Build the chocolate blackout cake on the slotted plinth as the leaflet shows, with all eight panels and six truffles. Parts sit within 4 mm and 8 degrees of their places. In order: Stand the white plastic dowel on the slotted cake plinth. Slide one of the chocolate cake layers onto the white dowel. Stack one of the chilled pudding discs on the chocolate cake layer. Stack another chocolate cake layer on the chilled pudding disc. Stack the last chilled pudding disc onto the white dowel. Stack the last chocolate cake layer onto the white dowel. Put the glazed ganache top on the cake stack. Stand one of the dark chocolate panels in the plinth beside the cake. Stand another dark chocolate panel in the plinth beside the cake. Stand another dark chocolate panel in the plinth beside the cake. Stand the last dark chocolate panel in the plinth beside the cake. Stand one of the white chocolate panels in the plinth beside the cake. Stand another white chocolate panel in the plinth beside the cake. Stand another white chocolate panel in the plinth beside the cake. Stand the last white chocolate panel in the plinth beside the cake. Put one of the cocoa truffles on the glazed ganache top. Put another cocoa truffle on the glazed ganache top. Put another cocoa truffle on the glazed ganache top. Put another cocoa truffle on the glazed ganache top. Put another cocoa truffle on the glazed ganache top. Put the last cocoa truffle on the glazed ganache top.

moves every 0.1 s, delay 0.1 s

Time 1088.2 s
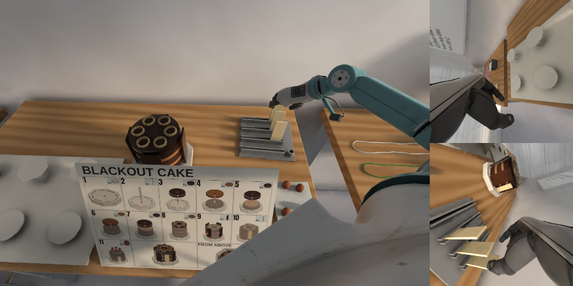C552 R556622385505586550400500510030t515515624i515578625m507544574e608571298 L355608274466587464572499430020t515478624i516428626m506457574e375561202 E469552

R499506500500501500500
R498513499500502500500
R498516499
R499513500
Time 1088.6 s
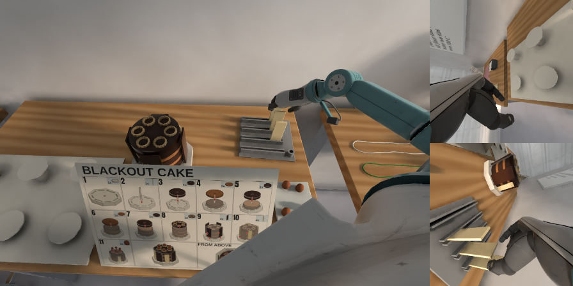C552 R556627384506587550401500511030t515515624i515578625m507544574e607574297 L355608274466587464572499430020t515478624i516428626m506457574e375561202 E469552

R500508500
hold
hold
hold
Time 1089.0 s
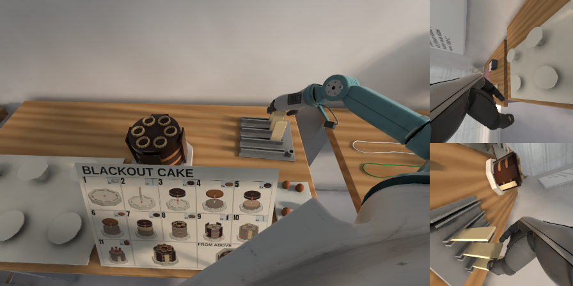C552 R556629384506586550401500512030t515515624i515578625m507544574e607575297 L355608274466587464572499430020t515478624i516428626m506457574e375561202 E469552

Rt500506500i500496500
hold
Rt500506500i500496500
Rt500505500i500496500
Rt500504500i500496500
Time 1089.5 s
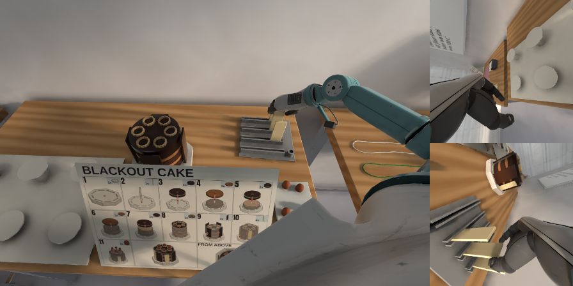C552 R556629384506586550401500512021t515522624i515573625m507544574e607575297 L355608274466587464572499430020t515478624i516428626m506457574e375561202 E469552

Rt500501500
Rt500504499i500496499
Rt501510497i501491498m500500497
Rt501516496i501486497
Rm500500497
R500494500i502486497m500500497
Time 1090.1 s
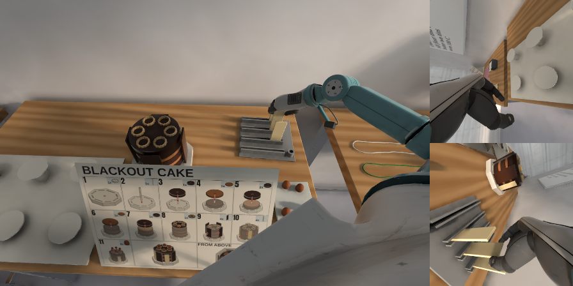C552 R556629384506587550401500512019t515524624i515572625m507544571e607575297 L355608274466587464572499430020t515478624i516428626m506457574e375561202 E469552

R500483501m500500497
R499475500i502486497m500500497
R497472498500499500500m500500497
R490474493500496500500
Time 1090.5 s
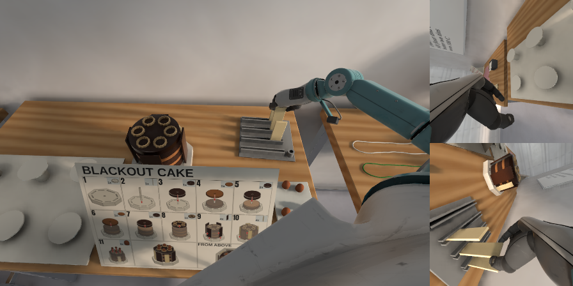C552 R555621384506586550401500511019t515524624i515571625m507544568e609570297 L355607274466587464572499430020t515478624i516428626m506457574e375561202 E469552

R480476487500493500500m500500497
R471477481500490500500
R465474477500487500500m500500497
R460474475500486500500
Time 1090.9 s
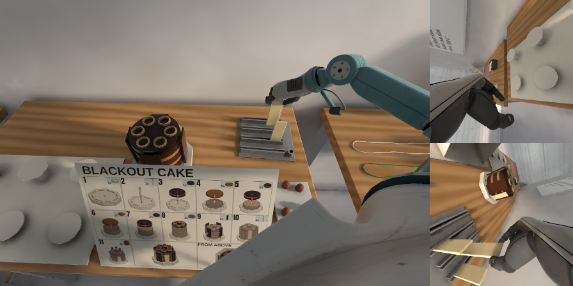C552 R546611378500586550400500500019t515524624i515571625m507544565e610566299 L355608274466587464572499430020t515478624i516428626m506457574e375561202 E469552

R458477473499486500500
R456482473499485500500
R455487472500485501500
R454492471500485501500
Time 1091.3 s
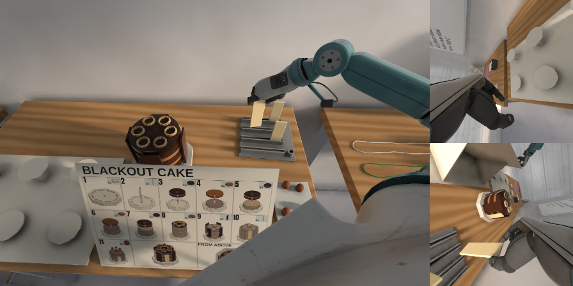C552 R527602367490587549402501479019t515524624i515571625m507544563e607564305 L355607274466587464572499430020t515478624i516428626m506457574e375561202 E469552

R453496471499486501500
R453499471499486501500
R453502471500486501500
R454505471500486500500
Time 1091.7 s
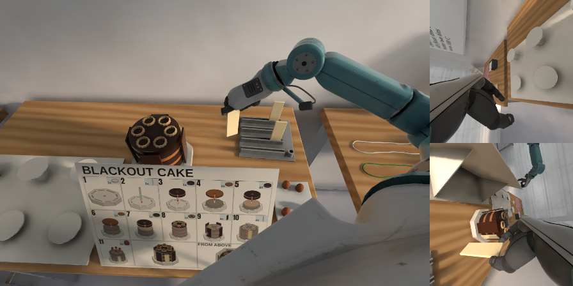C552 R507601354480587545409500459019t515524624i515571625m507544563e597572311 L355607274466587464572499430020t515478624i516428626m506457574e375561202 E469552

R454507471500486500500
R454509471500486500500
R455511472499486501500
R459512475499487501500
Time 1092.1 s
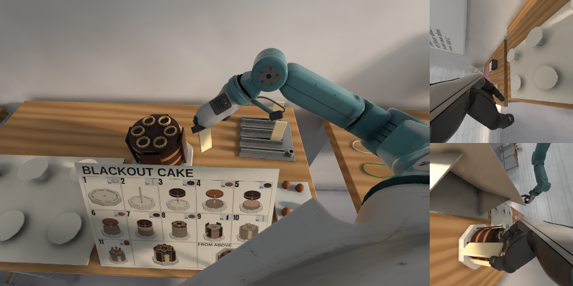C552 R487604342471587541419500442019t515524624i515571625m507544563e581582316 L355607274466587464572499430020t515478624i516428626m506457574e375561202 E469552

R466511480500489500500
R473511489500493500500
R479513500500496501500
R485516506
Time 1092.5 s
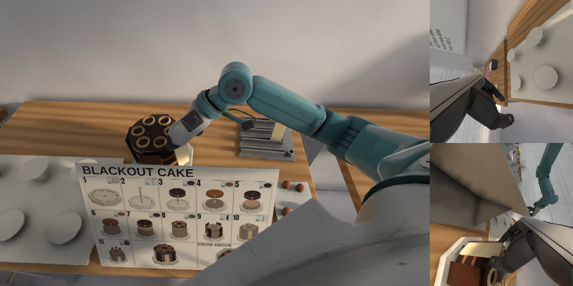C552 R473609335465587536428500431019t515524624i515571625m507544563e570586317 L355608274466587464572499430020t515478624i516428626m506457574e375561202 E469552

R491520507500500500500
R496523505
R499523502
R500517500
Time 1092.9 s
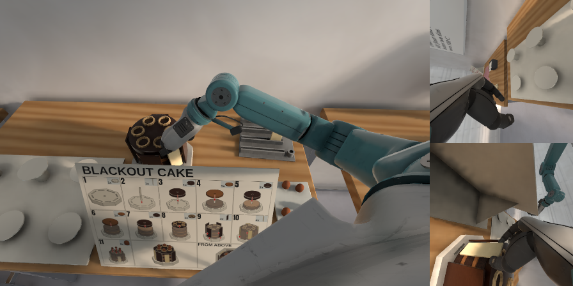C552 R470618337465587536428500431019t515524624i515571625m507544563e567589315 L355608274466587464572499430020t515478624i516428626m506457574e375561202 E469552

R500508500
hold
hold
R500500500
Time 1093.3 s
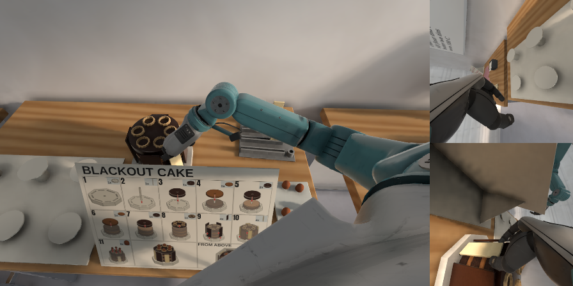C552 R470621337465587536428500431019t515524624i515571625m507544563e567589315 L355608274466587464572499430020t515478624i516428626m506457574e375561202 E469552

R498501501500499500500
R497502503
R496503503500499500500
R497503502500498500500
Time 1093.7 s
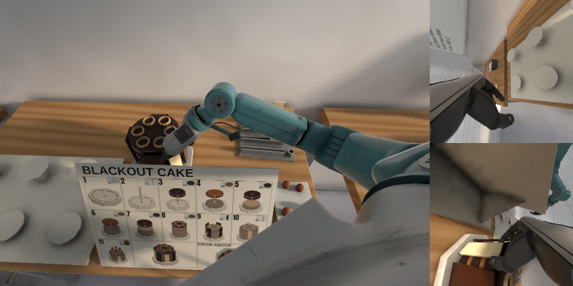C552 R469622338465587535429500430019t515524624i515571625m507544563e566589315 L355608274466587464572499430020t515478624i516428626m506457574e375561202 E469552

R498504501
R499505501
R500506500
R500506500
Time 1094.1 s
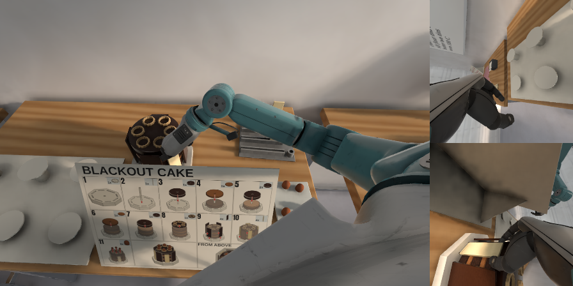C552 R468624339464587535430500429019t515524624i515571625m507544563e565590315 L355607274466587464572499430020t515478624i516428626m506457574e375561202 E469552

R501506500
R501506501499500501500
R501506501
R501505501499500501500
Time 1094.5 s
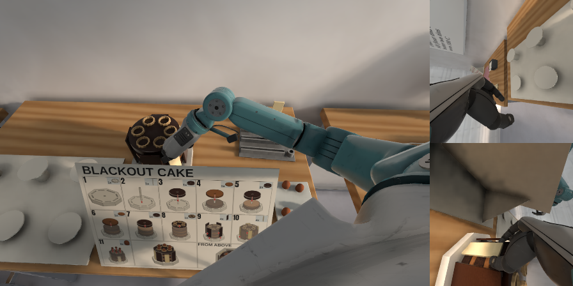C552 R469626339464587534430499429019t515524624i515571625m507544563e566591314 L355608274466587464572499430020t515478624i516428626m506457574e375561202 E469552

hold
R500501500
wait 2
Rt500507499i501493499
Rt501500500i501500500
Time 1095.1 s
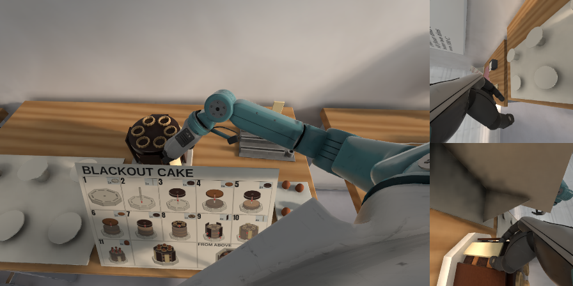C552 R469627339463587534430498429022t515522624i515573625m507544563e566591314 L355608274466587464572499430020t515478624i516428626m506457574e375561202 E469552

Rt500499500i500501500
Rt500499500i500502500
Rt500499500
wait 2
R500499499
R500493499
R500483500
R502474499
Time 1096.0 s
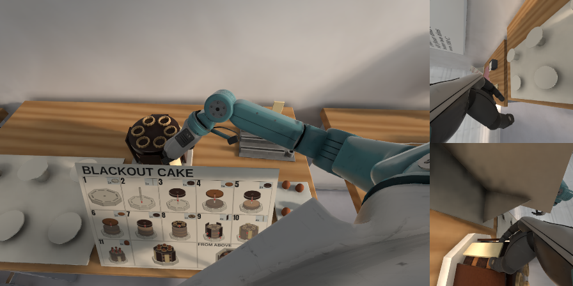C552 R469625338463587534430498429023t515521624i515574625m507544563e566590315 L355608274466587464572499430020t515478624i516428626m506457574e375561202 E469552

R506470495t500499500m500500502e505494505
R511473496500501500500m500499506
R515481501500503500500t500498500
R522490511500506500500m500500506
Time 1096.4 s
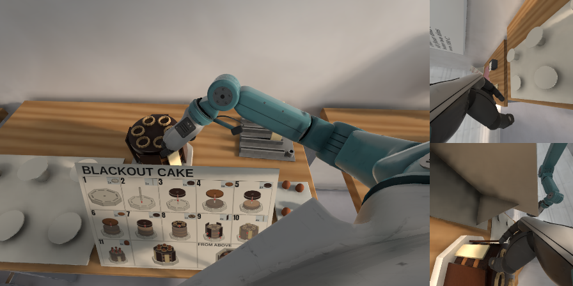C552 R472614337463587534429498430023t515521624i515574625m507543567e570587316 L355607274466587464572499430020t515478624i516428626m506457574e375561202 E469552

R531497520500509499500m499500506
R539499526500512499500
R543500530500513500500
R545500532500514500500
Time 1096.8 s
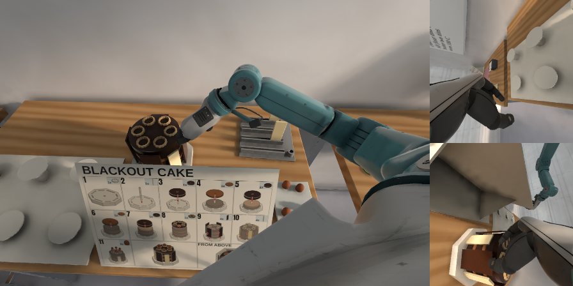C552 R486612346469587539419498441024t515520624i515574625m506543573e583582314 L355607274466587464572499430020t515478624i516428626m506457574e375561202 E469552

R546500533500514500500
R546500533500514500500
R545501532500514499500
R545500532500514499500
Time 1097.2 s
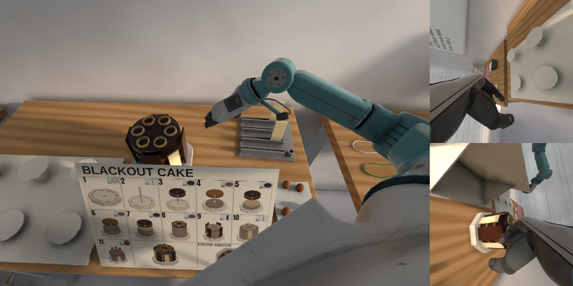C552 R506612360478587544409498458024t515520624i515574625m506543573e596575310 L355607274466587464572499430020t515478624i516428626m506457574e375561202 E469552

R545500533501514499500
R545501533501514499500
R545502532500514499500
R546503532500514500500
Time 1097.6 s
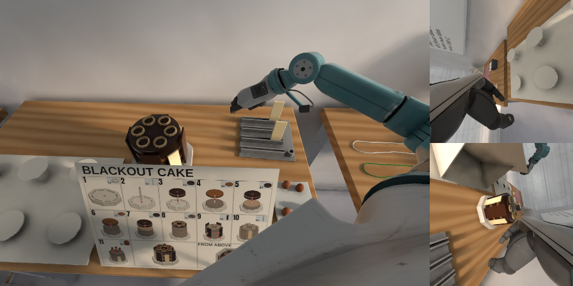C552 R525612374488587548403499478024t515520624i515574625m506543573e603569307 L355607274466587464572499430020t515478624i516428626m506457574e375561202 E469552

R545504533500514500500
R545506532500514499500
R544507532501514499500
R538508528501513499500
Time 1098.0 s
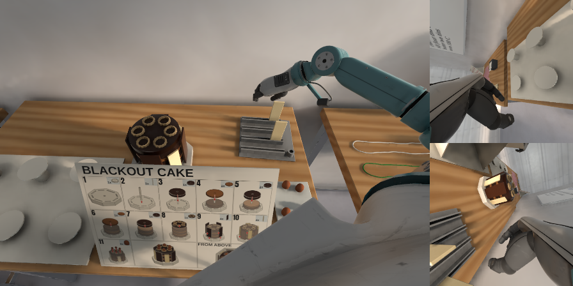C552 R545614388498587549400499498024t515520624i515574625m506543573e605567306 L355607274466587464572499430020t515478624i516428626m506457574e375561202 E469552

R530510522500510499500
R520514515500507499500
R511519508
R505516503
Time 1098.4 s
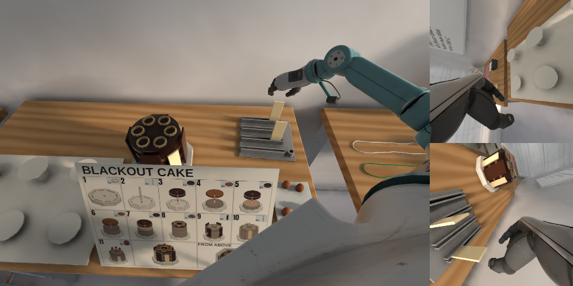C552 R557619397505587549401500511024t515520624i515574625m506543573e602570307 L355607274466587464572499430020t515478624i516428626m506457574e375561202 E469552

R502508501
hold
hold
hold
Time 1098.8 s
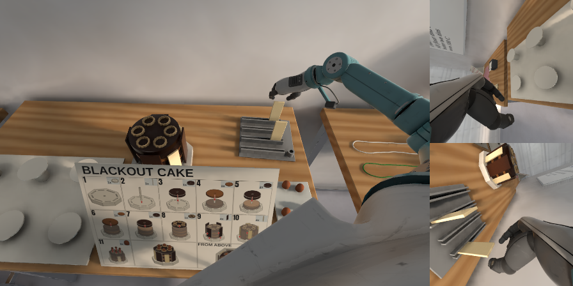C552 R557623397506587549401500511024t515520624i515574625m506543573e602571307 L355607274466587464572499430020t515478624i516428626m506457574e375561202 E469552

R499506500500501500500t500496500i500504500
R498512500
R498515499m500500501
R500513499
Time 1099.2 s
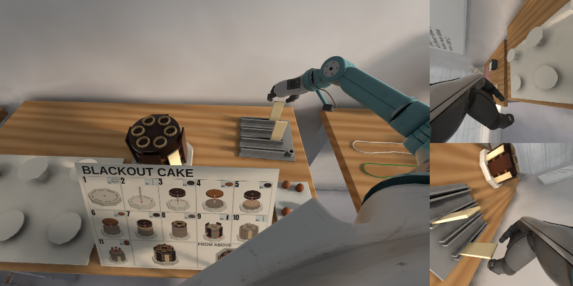C552 R557626397506587549401500512029t515516624i515578625m506543574e601573307 L355607274466587464572499430020t515478624i516428626m506457574e375561202 E469552

R500508499
R500503500
hold
hold
Rt500503500i500498500
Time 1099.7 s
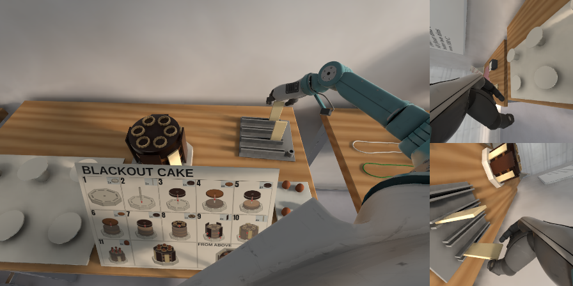C552 R557629397506587549401500512029t515516624i515578625m506543574e600574307 L355607274466587464572499430020t515478624i516428626m506457574e375561202 E469552

Rt500506500i500495500
hold
Ri500496500
Rt500503500i500496500
Rt500503500i500496500
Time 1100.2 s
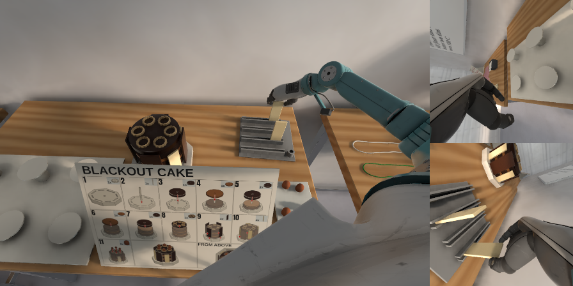C552 R557629397506587549401500512021t515521624i515573625m506543574e600574307 L355607274466587464572499430020t515478624i516428626m506457574e375561202 E469552

Rt500498500i500499500
Rt500504499i500496499m500500499
Rt501510498i501490498m500500497
Rt502516497i502486497
R500498500m500500497
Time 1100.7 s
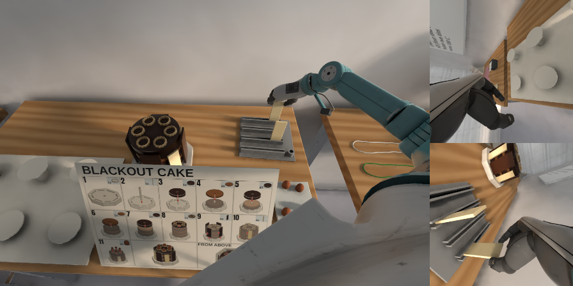C552 R557629397506587549401500512020t515522624i515571625m506543572e600574307 L355607274466587464572499430020t515478624i516428626m506457574e375561202 E469552

R500489500t501515497i501486497m500500497
R501479501m500500497
R501475501m500500497
R500477500m500500497
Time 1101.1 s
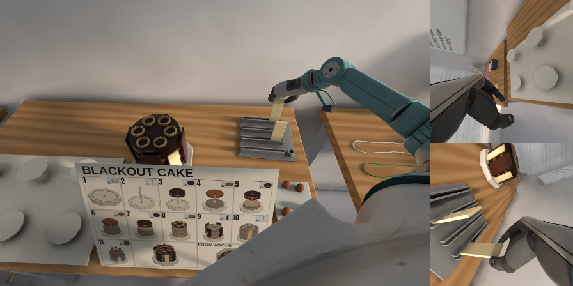C552 R557623397506587549401500512019t515523624i515571625m506543569e602570307 L355607274466587464572499430020t515478624i516428626m506457574e375561202 E469552

R500486500
Rm501500497
hold
hold
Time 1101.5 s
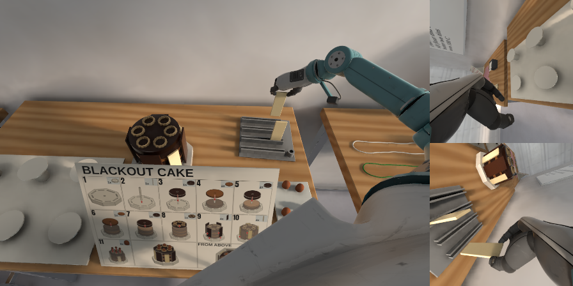C552 R557618397506587549401500512019t515523624i515571625m507543565e603568307 L355607274466587464572499430020t515478624i516428626m506457574e375561202 E469552

R500499500m500501498
R500495500e498499499 L500496500e502501499
R500489500e497496499 L500489500e504499499
R500482500e497490498 L500482500e506495499
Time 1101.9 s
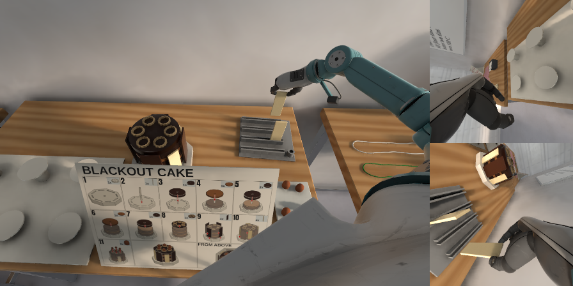C552 R557618397506587549401500512019t515523624i515571625m507544563e602569307 L355607274466587464572499430020t515478624i516428626m506457574e376562202 E469552

R500476500e497484499 L500476499e506491499
R500473500e498481499 L500473500e506488499
R500476500e498482499 L500476500e505487500
R500479500e498483499 L500480500e505487500
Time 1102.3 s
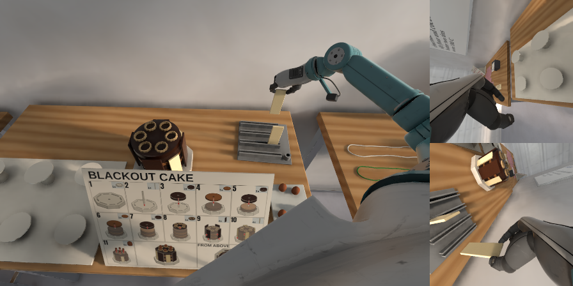C552 R556616399506587549401500512019t515523624i515571625m507544563e601570308 L354605275466587464572499430020t515478624i516428626m506457574e377566203 E469552

R500481500e498483499 L500481500e505487500
R500479500e498482499 L500479500e505486500
R500478500e498481499 L500478500e505486500
R500479500e498481499 L500479500e505486500
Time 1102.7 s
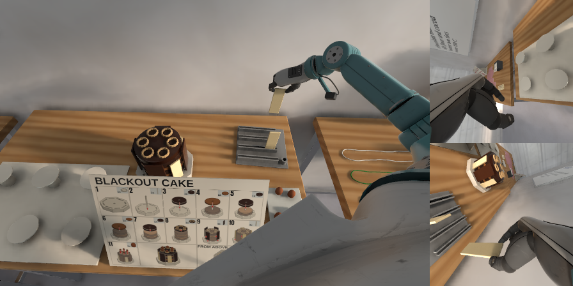C552 R556616400506587549401500512019t515523624i515571625m507544563e599571309 L354605276466587464572499430020t515478624i516428626m506457574e379569204 E469552

R500480500e498482499 L500480500e505486500
R500480500e497483499 L500481500e506488501
R500483500e496484499 L500483500e507490501
R500489500e496488499 L500489500e508495501
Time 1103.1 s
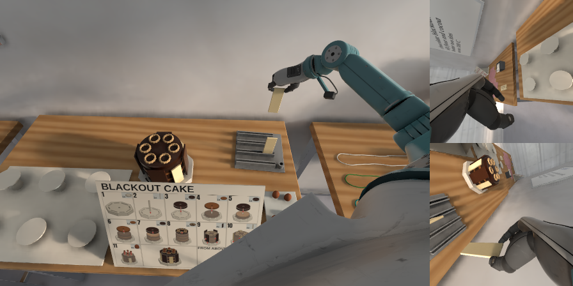C552 R555617400506587549401500512019t515523624i515571625m507544563e597573309 L353606277466587464572499430020t515478624i516428626m506457574e381573205 E469552

Le506502501
Rt499515497i502485497m500501499
hold
R500499500 L500499500
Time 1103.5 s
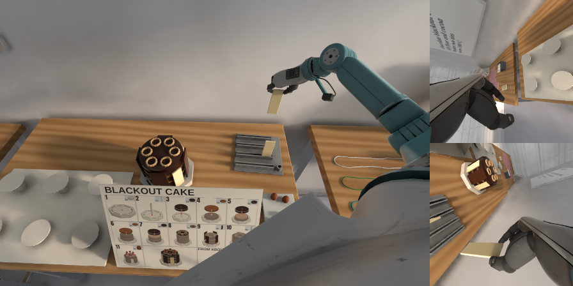C552 R555618401506587549401500512019t514523624i515571625m507545563e597575309 L353608277466587464572499430020t515478624i516428626m506457574e382577206 E469552

hold
B501501500
B505507502
Rt502515496 B511516505
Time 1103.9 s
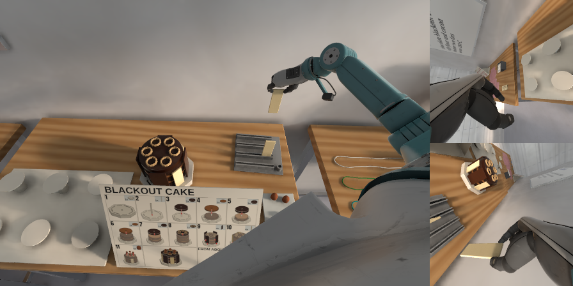C552 R555618401506587549401500512019t513523624i515571625m507545562e595575310 L353607277465587464572499430020t515478624i516428626m506457574e381577206 E469552

B518526508
B525535510
B530543512
B533548513
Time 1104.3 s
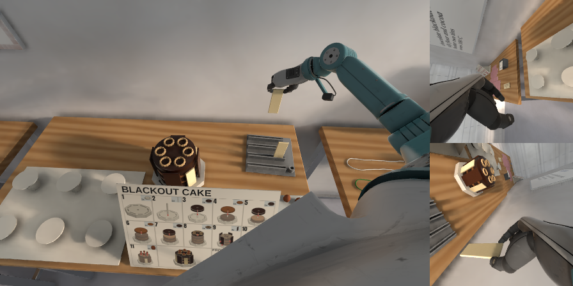C552 R555618401506587549401500512019t514524624i515571625m507545562e593575310 L353607277465587464572500430020t515478624i516428626m506457574e379577205 E469552

B535551514
B536553515
B537553515
B536552515
